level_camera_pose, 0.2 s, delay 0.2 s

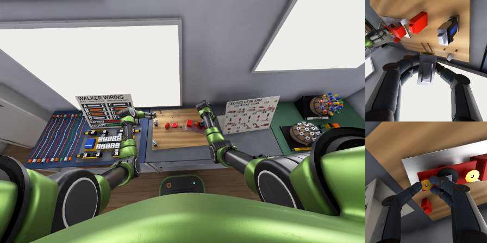R 202 894 469, -1 100 1, -94 -1 34, 14, tips 0 -17 145, 12 15 146, -12 15 146. L -240 825 516, 71 64 31, -70 56 45, 13, tips 0 15 145, 12 -15 146, -12 -15 146. Base. Camera 1703, 0 87 49, 100 0 0
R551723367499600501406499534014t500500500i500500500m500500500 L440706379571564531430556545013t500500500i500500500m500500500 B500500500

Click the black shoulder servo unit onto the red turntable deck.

R550723367500600500435500576000t500513496i500493497m500492497 L440706379571563531430556545000t500470483i500527486m500526486
